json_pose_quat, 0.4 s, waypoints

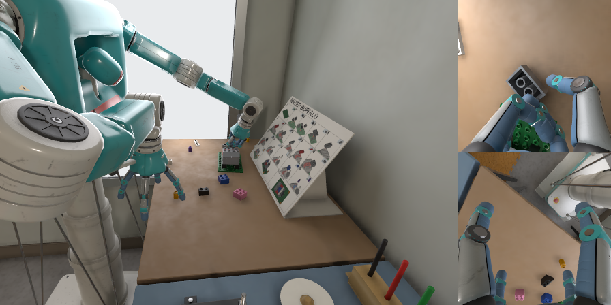R 273 -201 111, 0 1 -100, 0 100 1, 126, tips 0 -73 123, 72 0 123, 0 72 123, -72 0 123. L 506 314 21, -31 25 -92, 64 77 -1, 46, tips 0 30 123, -17 0 79, 0 -30 123, 11 0 102. Base. Camera 410 -724 478, 7 90 -42, 100 -5 6
{"right": {"position": [0.273, -0.201, 0.111], "rotation": [0.000, 0.000, 1.000, 0.005], "gripper": 0.126, "thumb": [0.000, -0.073, 0.123], "index": [0.072, 0.000, 0.123], "middle": [0.000, 0.072, 0.123], "ring": [-0.072, 0.000, 0.123]}, "left": {"position": [0.506, 0.314, 0.021], "rotation": [0.193, -0.332, -0.921, -0.064], "gripper": 0.046, "thumb": [0.000, 0.030, 0.123], "index": [-0.017, 0.000, 0.079], "middle": [0.000, -0.030, 0.123], "ring": [0.011, 0.000, 0.102]}, "base": [0.000, 0.000, 0.000]}

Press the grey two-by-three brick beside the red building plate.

{"left": {"position": [0.506, 0.314, 0.020], "gripper": 0.029, "thumb": [0.000, 0.022, 0.123], "middle": [0.000, -0.020, 0.123], "ring": [0.015, 0.000, 0.095]}}
